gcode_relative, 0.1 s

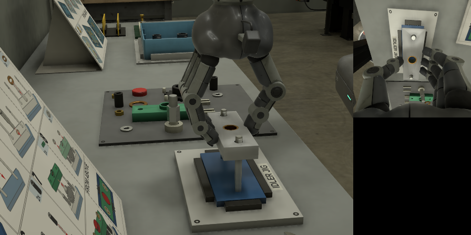R 383 302 964, 1 2 -100, 98 22 2, 42, tips 0 -33 175, 30 32 178, 0 32 178, -30 32 178. Camera 372 994 1231, 12 -93 -35, -99 -12 -2

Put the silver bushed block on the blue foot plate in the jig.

G91 G1 X0.1 Y0.0 Z-11.9 A0.0 B0.0 C0.0 S27.0
